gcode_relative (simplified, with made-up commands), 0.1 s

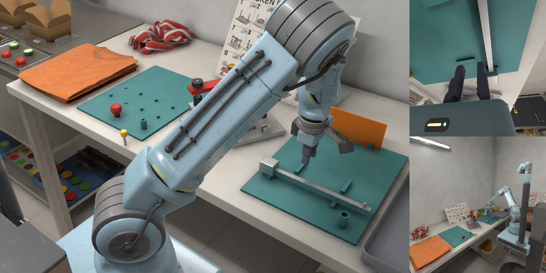R 513 -102 934, -1 1 -100, -100 -3 1, 24. Base. Camera -248 -421 1580, 62 51 -59, 63 -78 -2

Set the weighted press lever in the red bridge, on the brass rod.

G91 G1 X-9.6 Y-0.3 Z-5.0
